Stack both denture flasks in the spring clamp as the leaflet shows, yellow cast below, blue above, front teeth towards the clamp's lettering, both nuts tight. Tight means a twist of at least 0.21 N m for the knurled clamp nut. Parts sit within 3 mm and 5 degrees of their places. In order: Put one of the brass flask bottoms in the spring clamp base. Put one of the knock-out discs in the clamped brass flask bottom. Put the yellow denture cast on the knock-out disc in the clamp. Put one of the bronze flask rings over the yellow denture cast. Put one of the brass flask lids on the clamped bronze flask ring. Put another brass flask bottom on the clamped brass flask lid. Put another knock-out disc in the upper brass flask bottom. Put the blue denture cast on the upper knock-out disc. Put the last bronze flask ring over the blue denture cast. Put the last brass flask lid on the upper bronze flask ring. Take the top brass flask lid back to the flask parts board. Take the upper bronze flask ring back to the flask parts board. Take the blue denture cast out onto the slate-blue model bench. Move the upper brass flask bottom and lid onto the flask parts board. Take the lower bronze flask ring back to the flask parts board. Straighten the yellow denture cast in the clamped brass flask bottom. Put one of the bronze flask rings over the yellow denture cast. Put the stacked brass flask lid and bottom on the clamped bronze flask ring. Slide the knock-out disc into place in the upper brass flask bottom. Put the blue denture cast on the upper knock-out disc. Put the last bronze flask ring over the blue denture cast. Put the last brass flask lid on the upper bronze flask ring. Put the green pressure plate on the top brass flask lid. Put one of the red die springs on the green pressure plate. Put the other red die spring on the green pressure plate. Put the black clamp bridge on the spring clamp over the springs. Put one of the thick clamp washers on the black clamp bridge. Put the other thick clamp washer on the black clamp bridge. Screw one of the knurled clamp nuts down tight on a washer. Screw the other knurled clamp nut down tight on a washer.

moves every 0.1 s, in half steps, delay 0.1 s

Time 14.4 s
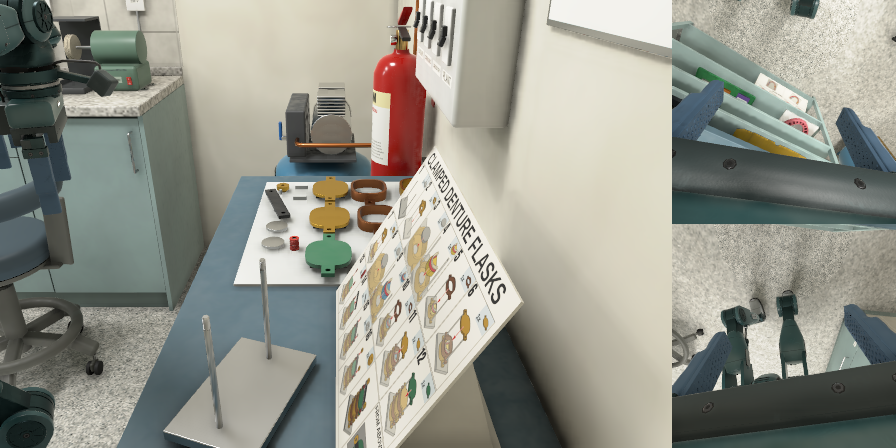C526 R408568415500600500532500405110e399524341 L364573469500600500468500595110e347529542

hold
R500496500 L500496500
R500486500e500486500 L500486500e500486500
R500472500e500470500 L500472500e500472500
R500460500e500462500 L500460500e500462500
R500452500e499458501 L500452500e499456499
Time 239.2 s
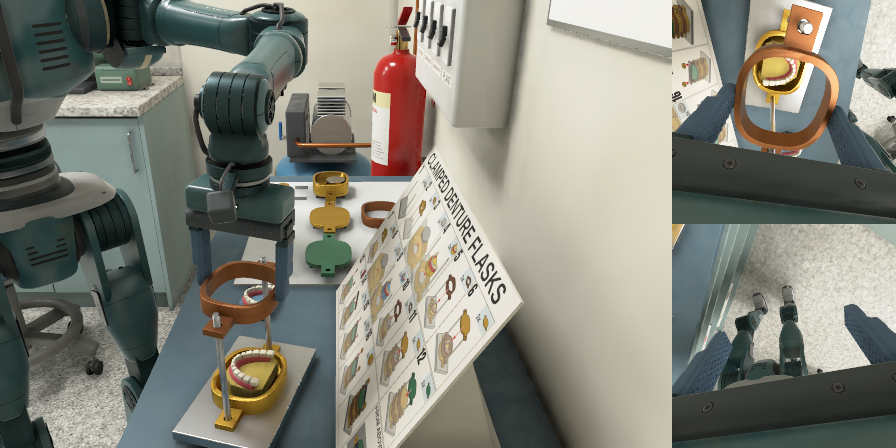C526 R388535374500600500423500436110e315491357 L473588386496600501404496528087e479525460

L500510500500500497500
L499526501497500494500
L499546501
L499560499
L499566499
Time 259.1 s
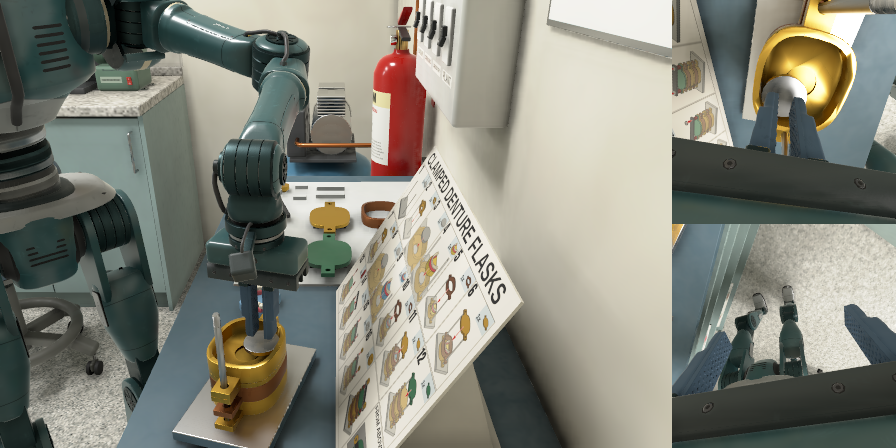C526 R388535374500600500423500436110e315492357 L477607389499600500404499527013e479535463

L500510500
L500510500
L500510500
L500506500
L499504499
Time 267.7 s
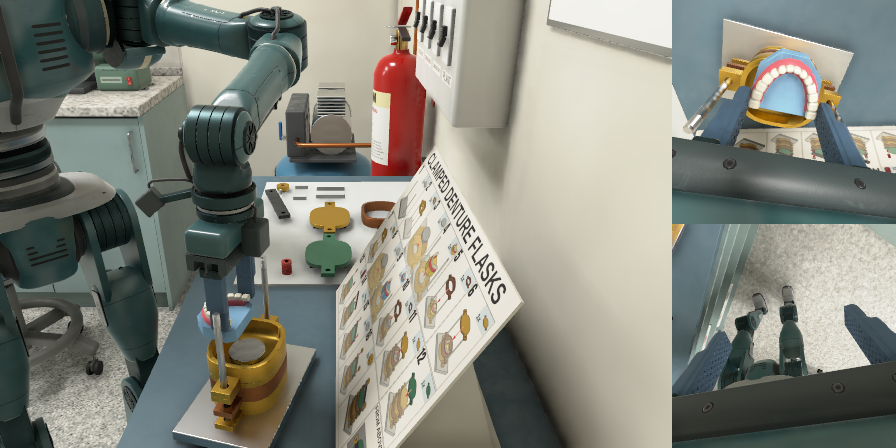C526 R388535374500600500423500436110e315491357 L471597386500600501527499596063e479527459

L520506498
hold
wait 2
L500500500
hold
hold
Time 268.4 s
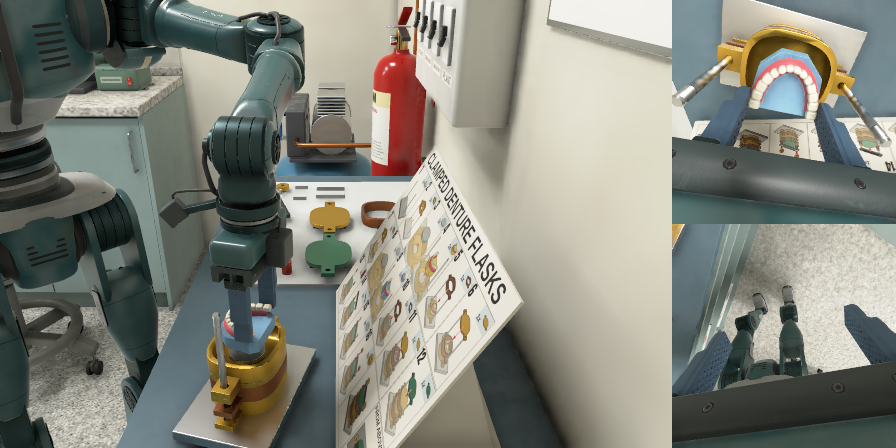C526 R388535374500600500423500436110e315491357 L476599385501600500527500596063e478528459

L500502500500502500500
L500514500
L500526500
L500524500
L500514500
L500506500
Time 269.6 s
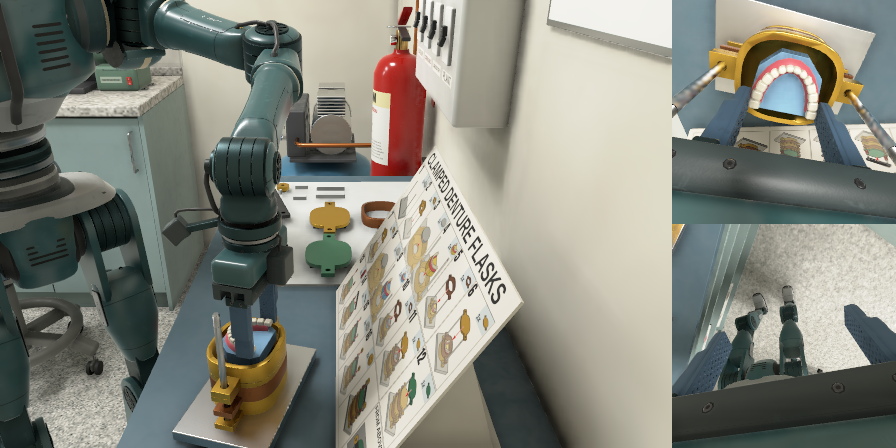C526 R388535374500600500423500436110e315491357 L476605385501600500528500596063e477531458

hold
hold
L500492500
L500480500
L512466508
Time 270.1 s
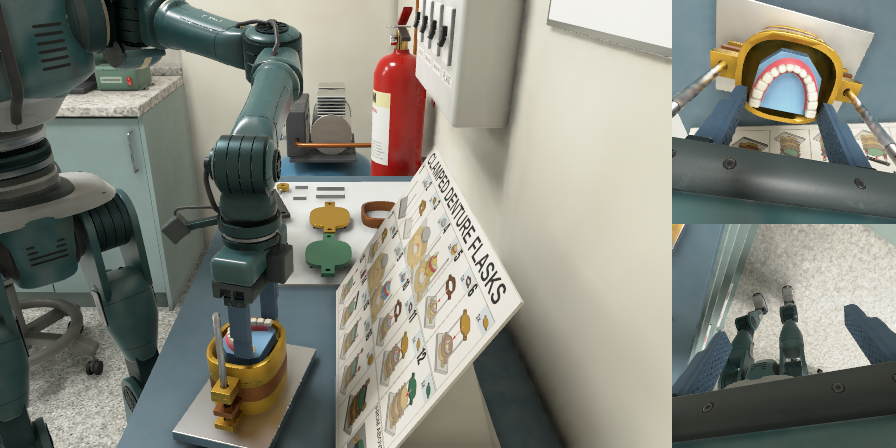C526 R388535374500600500423500436110e315491357 L476603385501600500528500596069e477530458

L533452524
L549450547
L554462570500500500500
L552474585
L547482592e535482590
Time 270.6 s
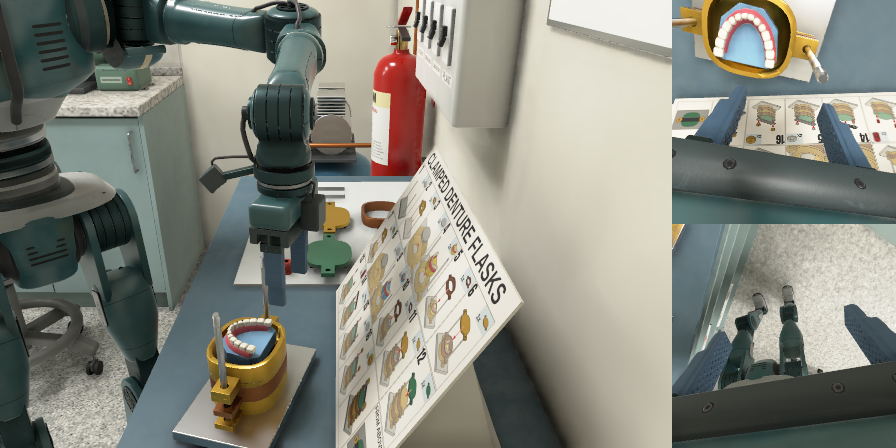C526 R388535374500600500423500436110e315491357 L487592397501600500528500596069e484524469

L544488598500496500500e529482599
L540494599500488500500
L539498601501478499500
L539500601503468500500
L536504600501458501500
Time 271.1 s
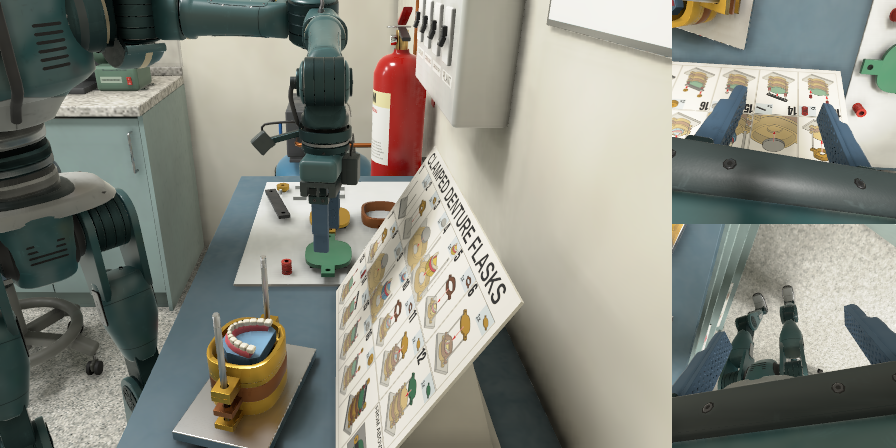C526 R388535374500600500423500436110e315491357 L499590425502600500516500599069e491521496

L534506599501454501500
L533508600501450501500
L533510600501446501500
L532512602500444500500
L532512602500444500500
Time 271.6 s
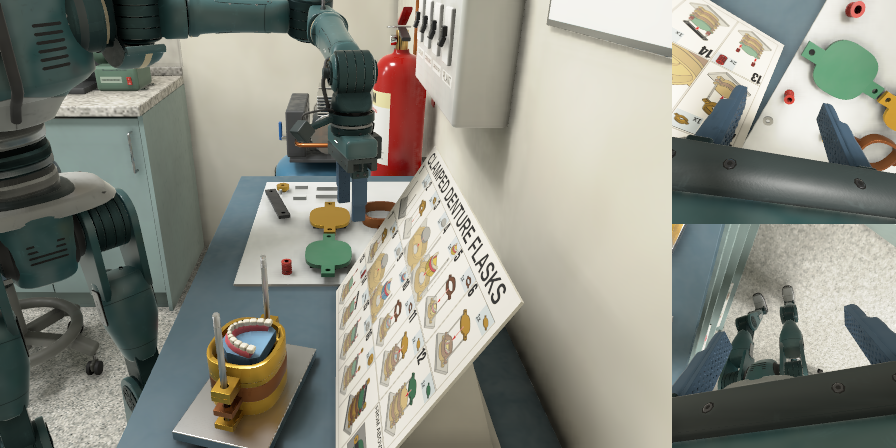C526 R388535374500600500423500436110e315491357 L508592453501600500468500595069e489521522

L530514600500442503500
L530518600500442503500
L530520600500442500500
L530520600500442500500
L529524599501444501500
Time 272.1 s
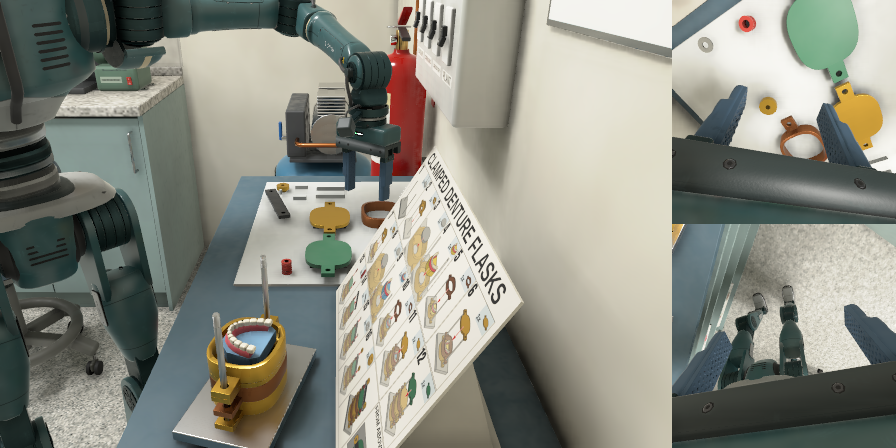C526 R388535374500600500423500436110e315491357 L516596482500600500422500563069e480520542

L529528599501446501500
L527530597500450500500
L526534596500454500500
L525542589500458500500e484500518
Re500500500 L523548577500464500500e491506511
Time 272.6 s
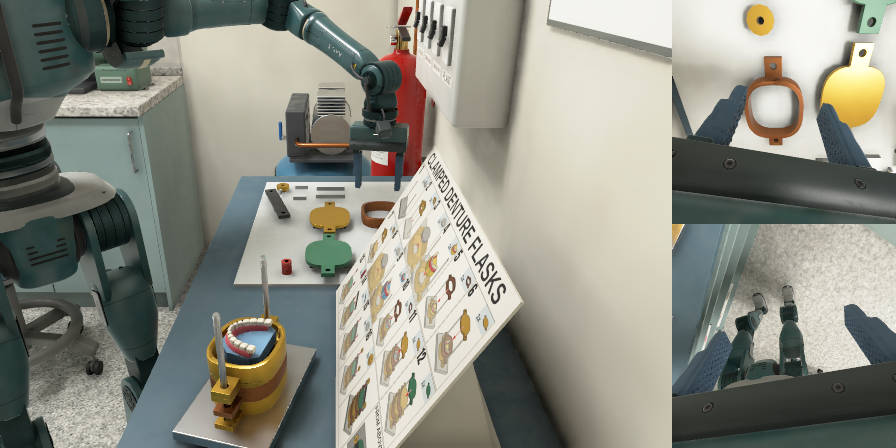C526 R388535374500600500423500436110e315491357 L523605510500600500402500519069e472518553

L516546556500472500500
L509536527500484500500
L502524511500492500500
hold
hold
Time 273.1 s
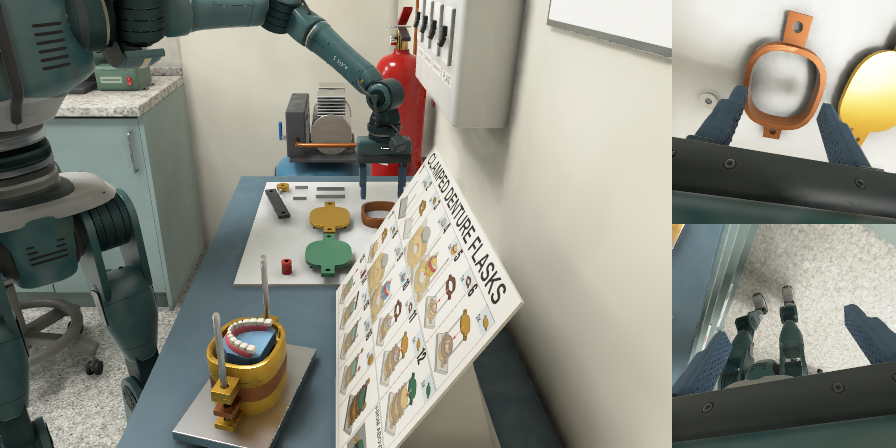C526 R388535374500600500423500436110e315491357 L526614520500600500400500500069e471519554

L499500499
hold
L500502500500500500533
L500508503
L501516504
L503522503
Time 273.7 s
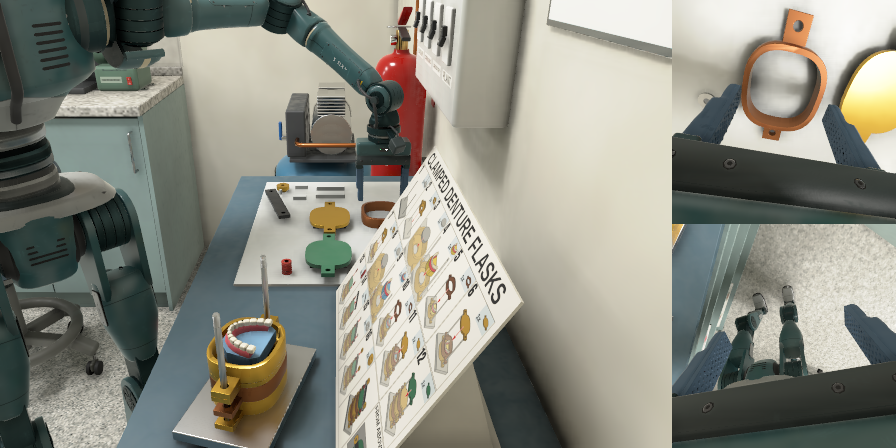C526 R388535374500600500423500436110e315491357 L526616521500600500400500500085e472519553

L500526500
L500530500
L500528500
L500524500
L500514500
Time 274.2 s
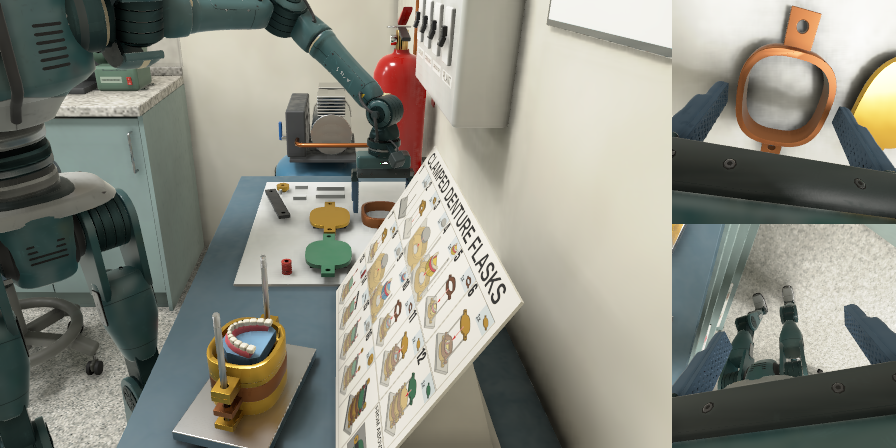C526 R388535374500600500423500436110e315491357 L526623521500600500400500501102e474521550

L500506500
hold
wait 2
L500500500500500500460
L500500500500500500460
L500500500500500500460
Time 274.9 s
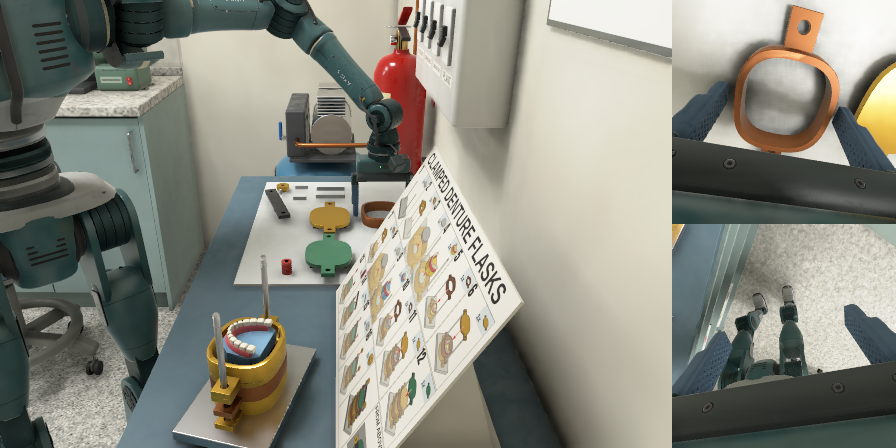C526 R388535374500600500423500436110e315491357 L526624521500600500400500501100e475521549

L500500500500500500460
L500500500500500500490
L500500500500500500490
L500492500500500500490
L500480500
L496460487
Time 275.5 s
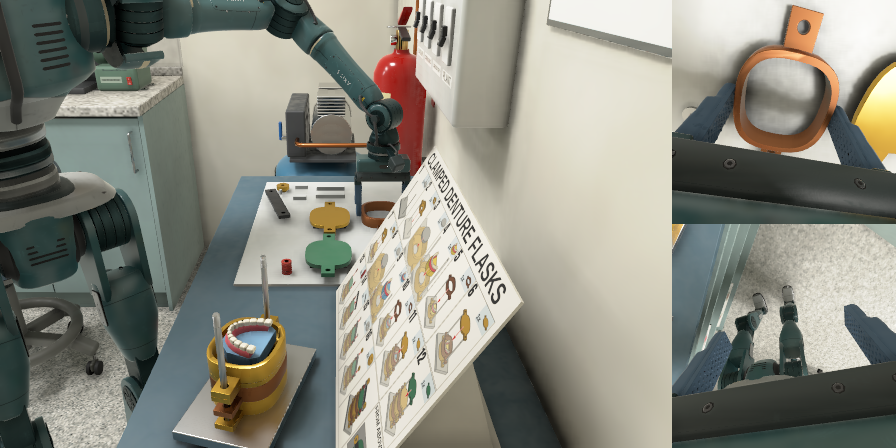C526 R388535374500600500423500436110e315491357 L526624521500600500400500501088e475521549

L486442467500502500500
L475432444501504501500
L467438424501504501500
L465448412500504500500
L461454408499506501500
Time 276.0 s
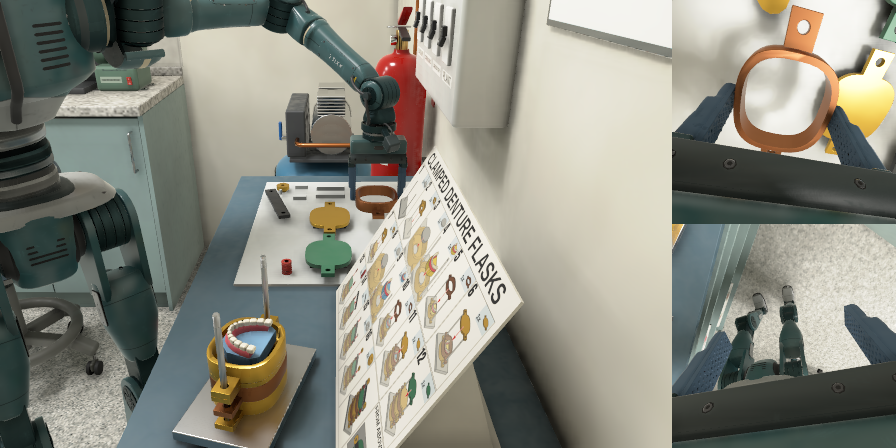C526 R388534374500600500423500436110e315491357 L521610509500600501400500502087e472519553

L461454408500506503500
L461456408500506503500
L461458405499506501500
L461460405499506501500
L460462406501506501500
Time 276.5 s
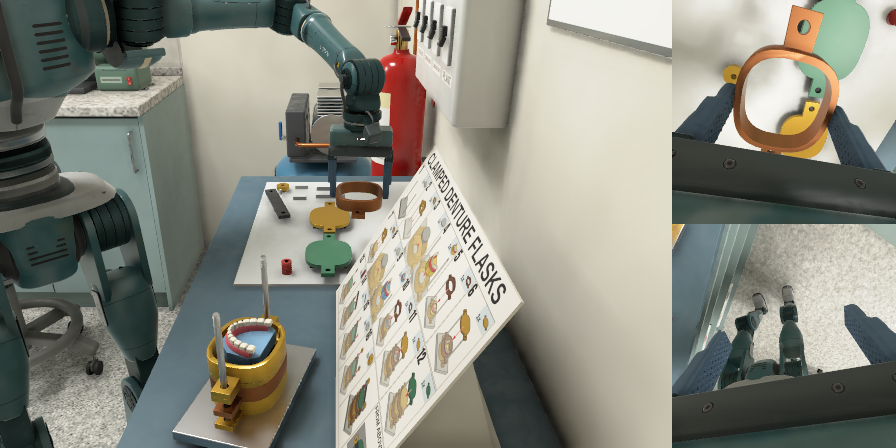C526 R388535374500600500423500436110e315491357 L511598483499600500400499507087e478520546

L460462406501506501500e535496440
L461464405499508501500e535492432
L461464405499508501500e531492428
L460466406501506501500
L460466404500506503500
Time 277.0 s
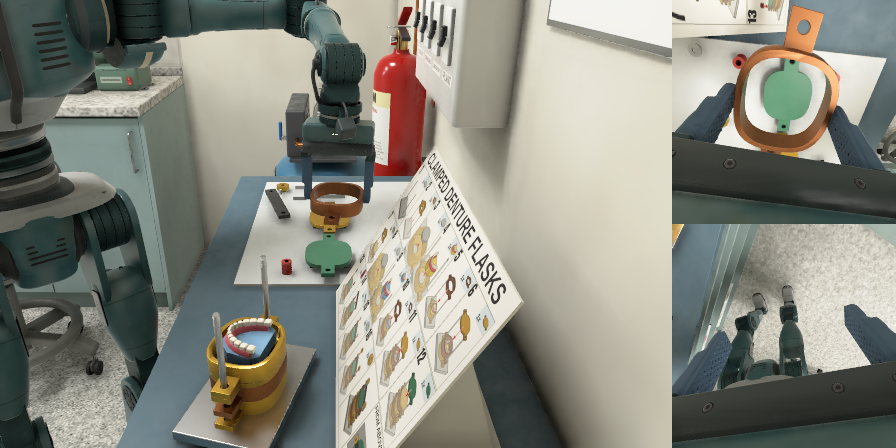C526 R388535374500600500423500436110e315491357 L501589456498600501401497514087e487519528

L460468404499506501500
L460468404499506501500
L460470404500508500500
L460472404500508500500e501488404
L460474404499506501500e494486399
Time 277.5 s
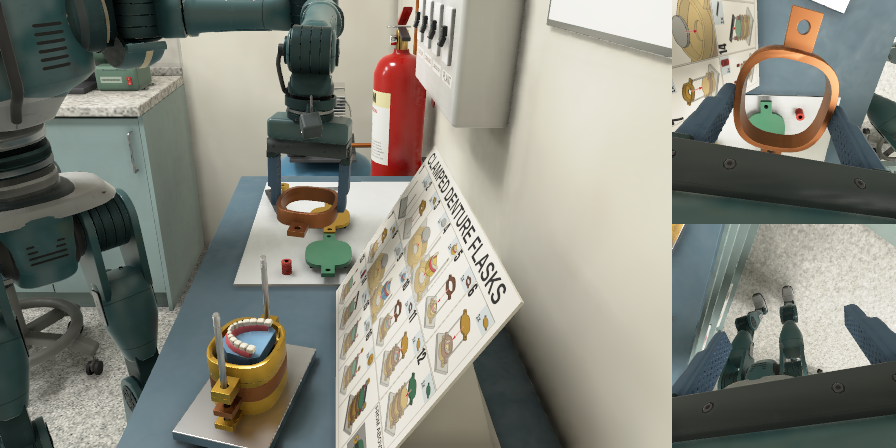C526 R388534374500600500423500436110e315491357 L490581429496600501402496520087e491518503

L460476401499504501500e487486403
L458480402499504501500
L460484401500506500500
L461492405
L464504414499504501500
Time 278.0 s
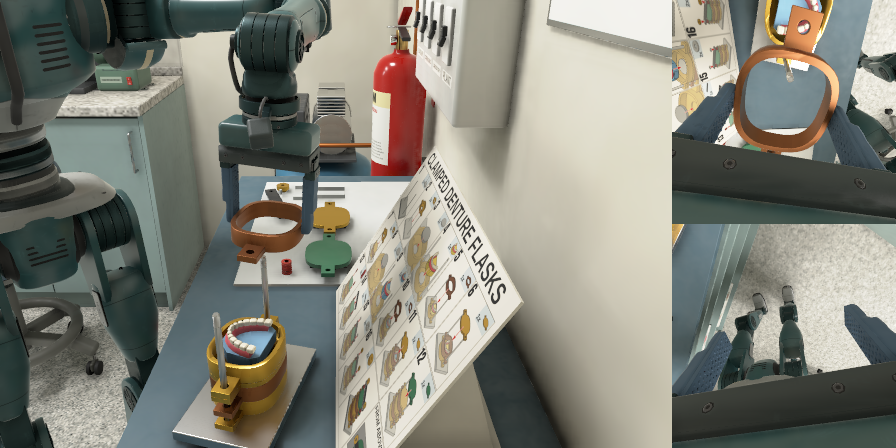C526 R388535374500600500423500436110e315491357 L479575401495600502403495525087e487515475

L474514434
L486522461
L495518486
hold
L501498501
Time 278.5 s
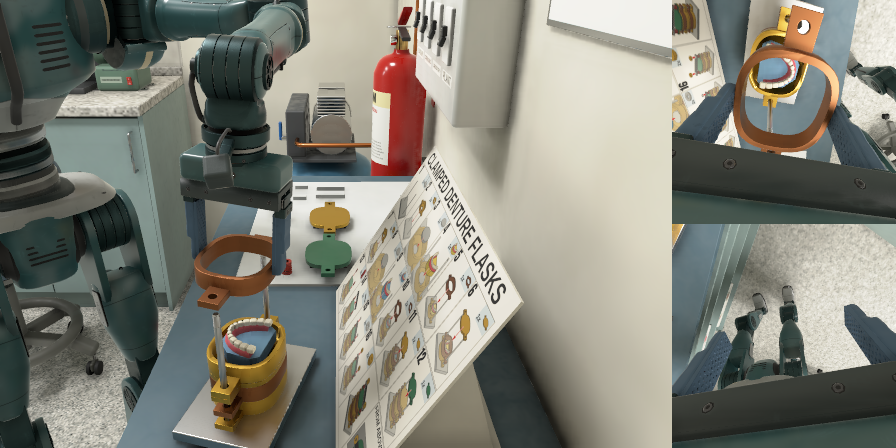C526 R388535374500600500423500436110e315491357 L472580386495600501404495526087e480518460

L501498501500502500500
hold
hold
L500498500
L500500497499500499500
L500504497
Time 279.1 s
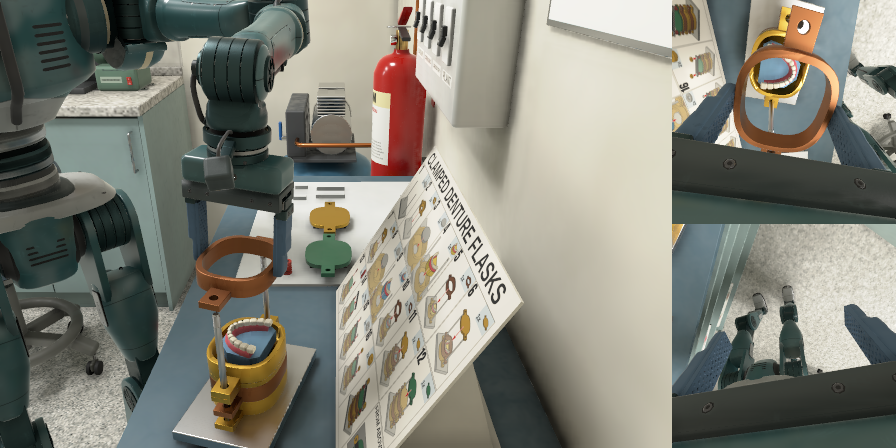C526 R388535374500600500423500436110e315491357 L473580386495600501404495527087e480518460

L500510500
L500510500
L500508500
L500506500
L500508500
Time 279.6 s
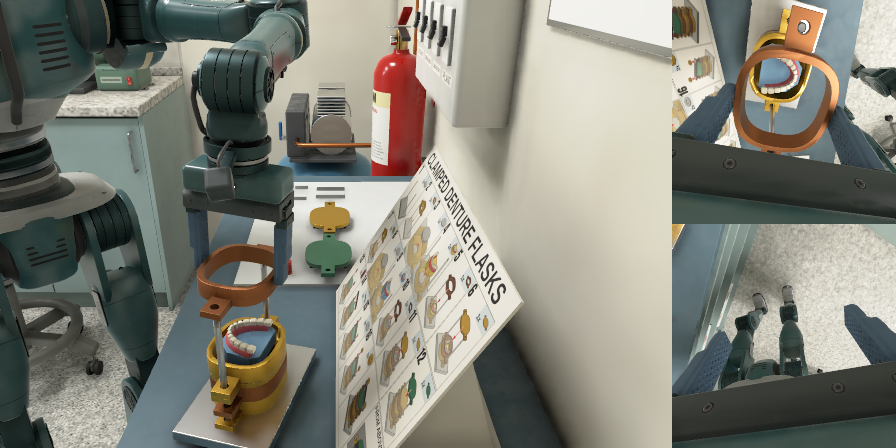C526 R388535374500600500423500436110e315491357 L473583386496600501404496527087e479520460

L500512500
L501516501
L501516501
L500514500
L501508499
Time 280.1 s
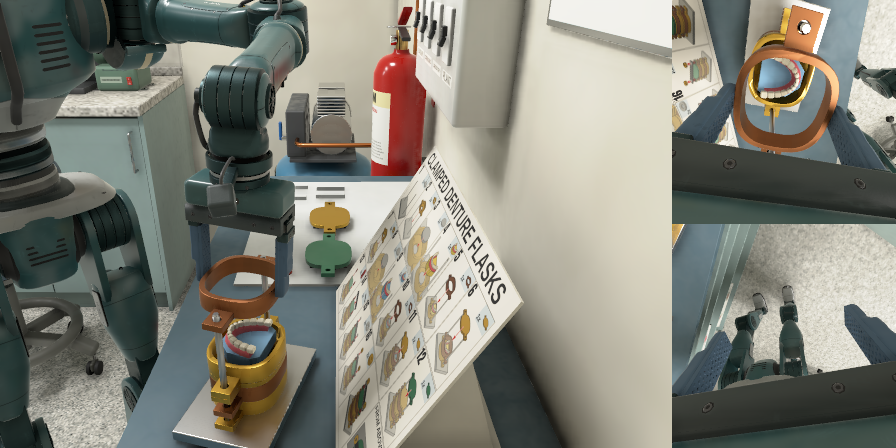C526 R388535374500600500423500436110e315491357 L473587386496600501404496527087e479522460

hold
hold
L500510500496500493500
L499526501493500487500
L499538501
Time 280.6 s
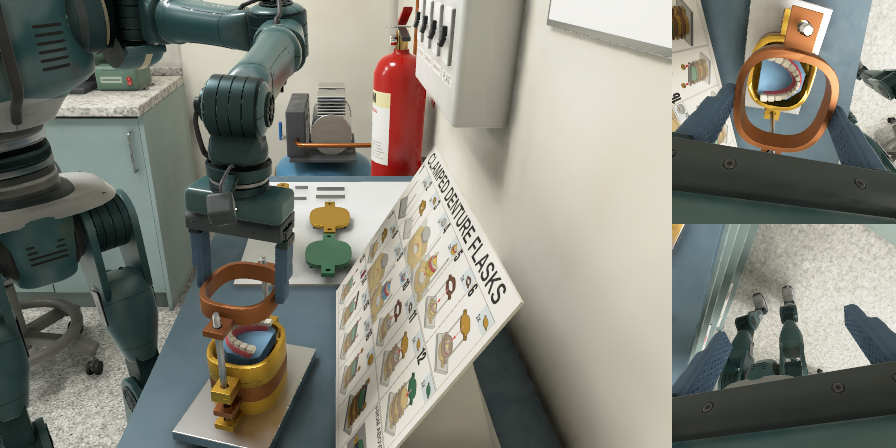C526 R388535374500600500423500436110e315491357 L473590386498600500404498527087e479523460

L499542501
L499544499
L499540499
L500528500
L500514500
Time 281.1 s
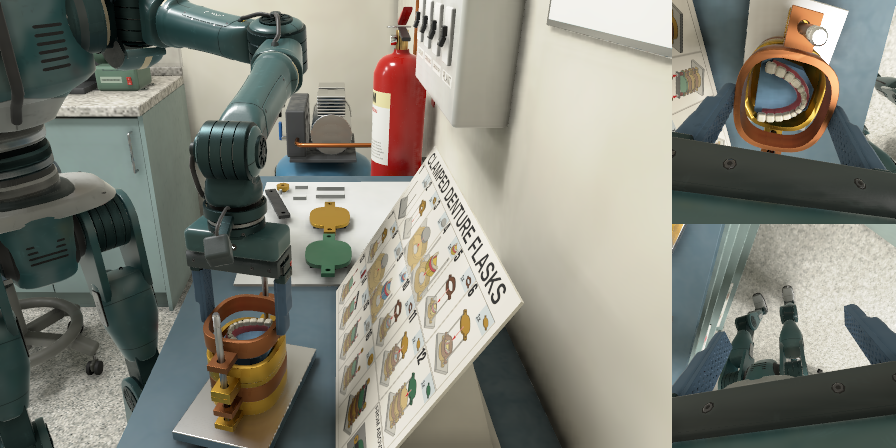C526 R388535374500600500423500436110e315491357 L473602386501600498404502528087e479528460

L500506500
L500502500
L500500500
hold
hold
L500502500499500499510
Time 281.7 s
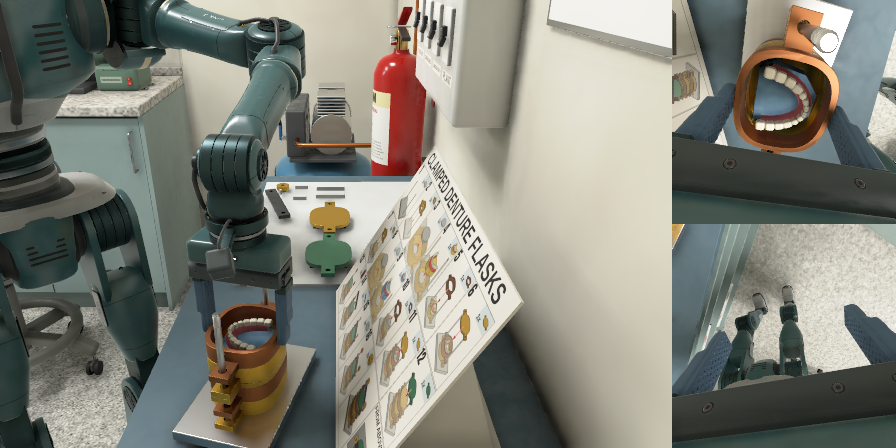C526 R388535374500600500423500436110e315491357 L473604386501600499404501528087e478530459

L500502500499500499508
hold
L500502500
L500496500
L499482501
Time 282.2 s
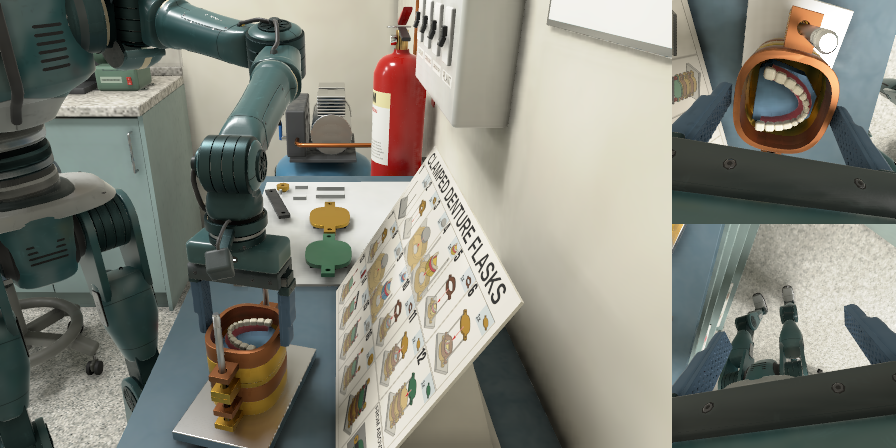C526 R388535374500600500423500436110e315491357 L473605386502600498404502528095e478530459

L501470513
L507462534500498500500
L512468560501496501500
L517484583501496501500
L520502596500496500500
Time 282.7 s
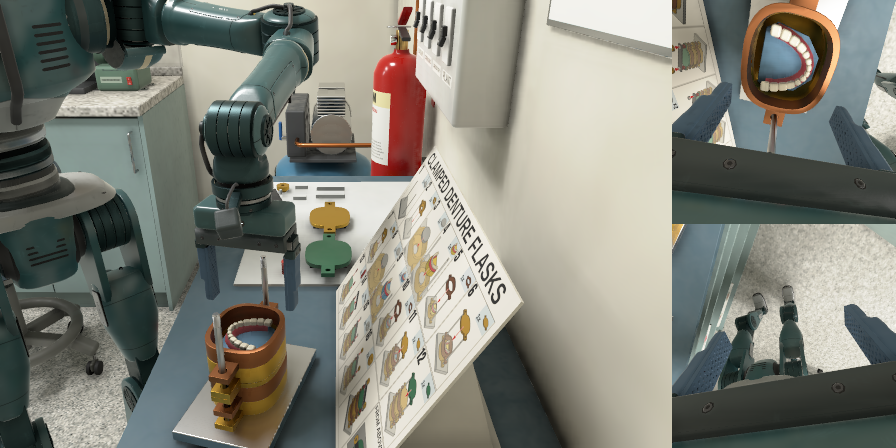C526 R388535374500600500423500436110e315491357 L474597396501600498403502526095e483525467

L522508600500494500500
L520512601501494501500e523492593
L519514600501494501500
L520514598501494501500
L520516598503494500500
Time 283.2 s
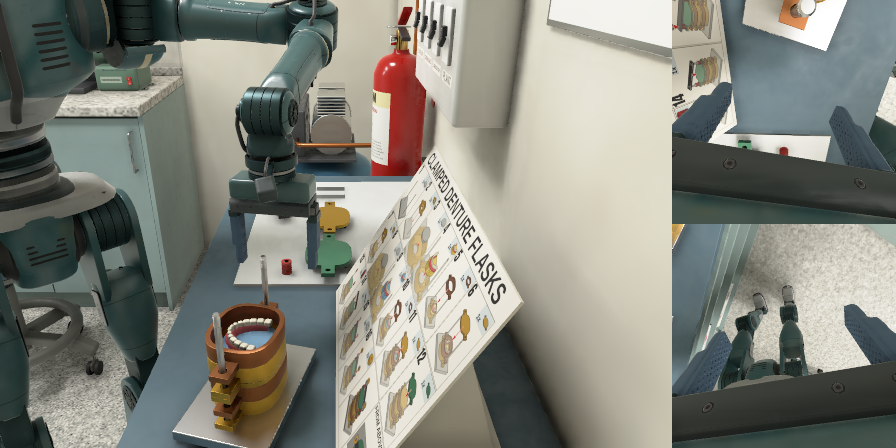C526 R388535374500600500423500436110e315491357 L480599423501600498402502521095e491523493

L520518598503492500500
L520518598501492501500
L520518598500494500500
L522518597500494500500
L520518596501492501500
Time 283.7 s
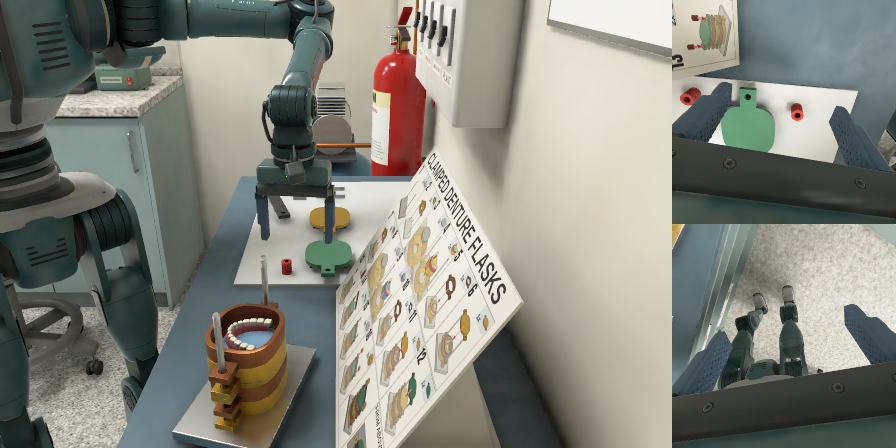C526 R388535374500600500423500436110e315491357 L485604451501600499401501514095e489524520

L519518597503492500500
L519518597501494499500
L522518597500494500500
L522518597501492501500
L522518597501492501500
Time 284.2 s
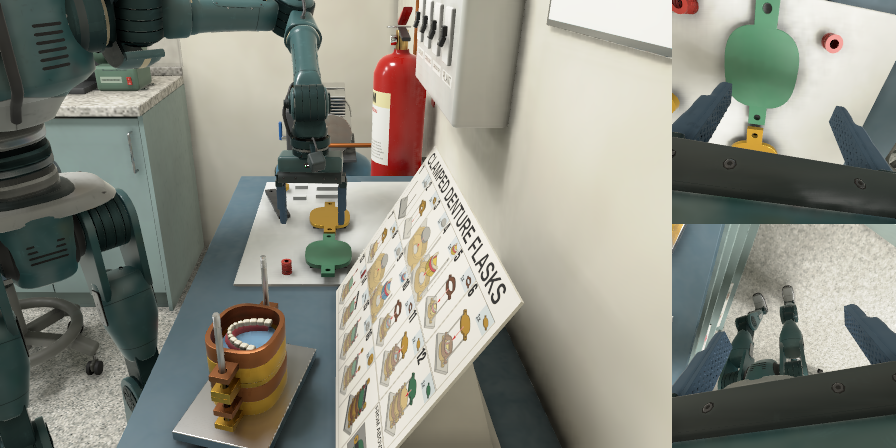C526 R388535374500600500423500436110e315491357 L491609479501600499400501507095e479521544

L520518598500494500500
Re500500500 L520518598500494500500e448488556
L519516594
L520512583500496500500
L513508567
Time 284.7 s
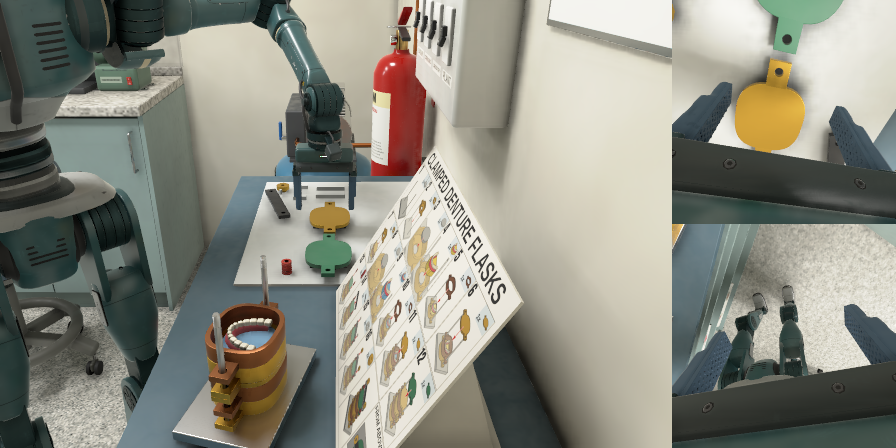C526 R388534374500600500423500436110e315491357 L496613506500600499400500502095e465518560

L510504546501498499500
L506500524
L503500509
hold
hold
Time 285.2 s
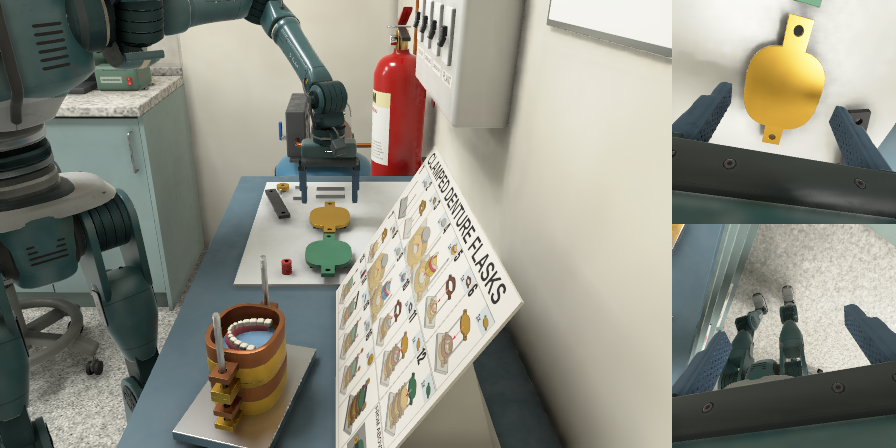C526 R388535374500600500423500436110e315491357 L498614515500600500400500501095e460516564

L500510500501500501506
L500522500
L500534500
L500540500
L500534500
